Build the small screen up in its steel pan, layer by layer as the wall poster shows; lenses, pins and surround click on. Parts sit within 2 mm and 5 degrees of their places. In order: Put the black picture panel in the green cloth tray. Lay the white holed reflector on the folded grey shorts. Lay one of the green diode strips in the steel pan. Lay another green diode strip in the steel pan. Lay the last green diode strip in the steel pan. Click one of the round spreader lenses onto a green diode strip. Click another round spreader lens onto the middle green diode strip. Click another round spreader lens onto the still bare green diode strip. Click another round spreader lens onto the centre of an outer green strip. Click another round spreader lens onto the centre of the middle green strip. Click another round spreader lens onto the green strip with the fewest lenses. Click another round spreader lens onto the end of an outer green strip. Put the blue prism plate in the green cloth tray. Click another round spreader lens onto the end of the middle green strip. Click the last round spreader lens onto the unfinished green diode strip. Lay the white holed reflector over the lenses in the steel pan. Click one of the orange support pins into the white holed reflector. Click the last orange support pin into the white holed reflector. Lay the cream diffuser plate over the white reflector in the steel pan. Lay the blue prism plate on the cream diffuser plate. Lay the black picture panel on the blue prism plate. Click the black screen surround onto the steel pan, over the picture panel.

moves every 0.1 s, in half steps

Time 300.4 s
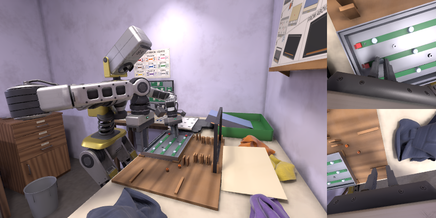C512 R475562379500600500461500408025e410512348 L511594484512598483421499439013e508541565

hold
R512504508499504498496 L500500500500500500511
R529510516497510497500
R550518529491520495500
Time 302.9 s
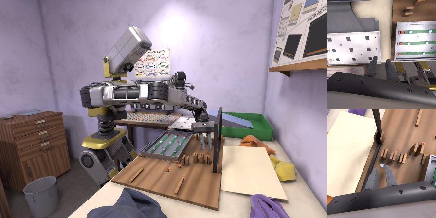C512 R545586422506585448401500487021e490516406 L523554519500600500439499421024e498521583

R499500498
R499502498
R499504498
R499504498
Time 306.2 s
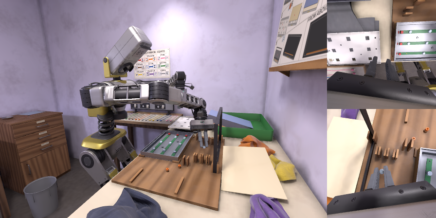C512 R541584426499585447400500502014e490516408 L523554519499600500439500421024e498521583

R467476545500536500500
R464480548500536500500
R461484552500536500500
R460486554501538502500
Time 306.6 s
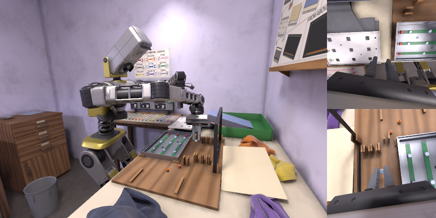C512 R533579437485585450404501529014e491515415 L523554519499600500439500421024e498521583

R459488555501538502500
R459490557500536500500
R458492558500536500500e500492530
R456494559500538500500e499488529
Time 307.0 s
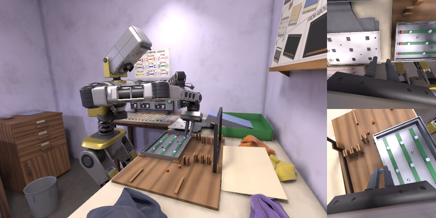C512 R524577449472585456416500554014e491516421 L523554519499600500439500421024e498521583

R456494560500538500500
R455496561501536502500
R456498560501536502500
R458498560500536500500
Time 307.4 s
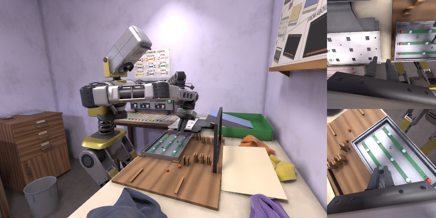C512 R515577462461585465434500575014e491516426 L523554519499600500439500421024e498521584

R459500557500538500500
R461502556501538502500
R462502554501536502500
R463504551500536500500
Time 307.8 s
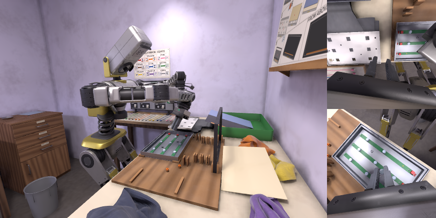C512 R506577474452585477456500590014e491518429 L523554519499600500439499421024e498521584

R466506547500536500500
R470508546500538500500
R474510542500538500500
R477512536500538500500
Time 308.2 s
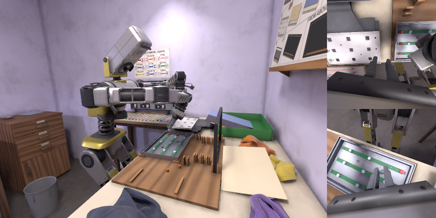C512 R500579484448585491483500598014e491520429 L523554519499600500439499421024e498521584

R481516532500536500500
R484520529501536502500
R491524524500532500500
R493528518500526500500
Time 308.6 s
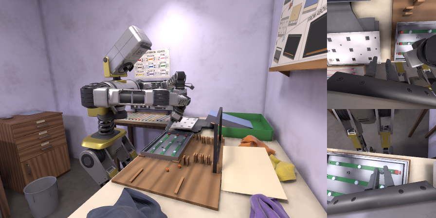C512 R497583489447585503507501600014e491523426 L523554519499600500439499421024e498521584

R496526511500516500500
R499520503502508499500
R500512500
hold
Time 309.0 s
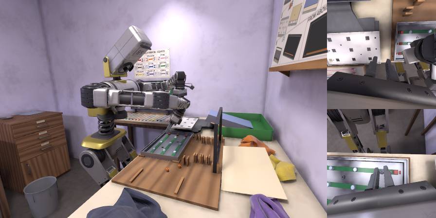C512 R497587490448585507513500599014e491526425 L523554519499600500439500421024e498521584

hold
hold
R501506502
R501516502
R500526500
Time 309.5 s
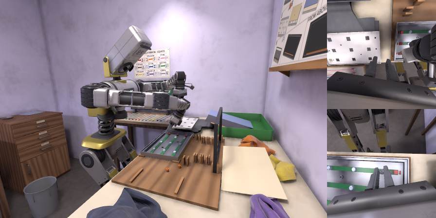C512 R497589490448585507513500599014e491527425 L523554519499600500439499421024e498521584

R502530499
R503530501
R500526500
R500522500
